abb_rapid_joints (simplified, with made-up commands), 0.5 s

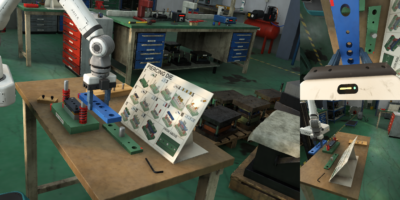R joints 48 34 102 0 44 35, 423 -399 176, 0 0 -100, 99 12 0, 56. Torso joints 608. Base. Camera 40 -1427 652, 47 80 -37, 88 -46 11
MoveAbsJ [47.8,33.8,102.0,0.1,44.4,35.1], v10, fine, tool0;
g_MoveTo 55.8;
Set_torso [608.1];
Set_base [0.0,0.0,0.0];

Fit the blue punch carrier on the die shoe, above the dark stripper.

MoveAbsJ [39.3,20.5,114.7,0.0,45.0,44.2], v300, fine, tool0;
g_MoveTo 45.8;
Set_base [-0.2,0.0,0.0];
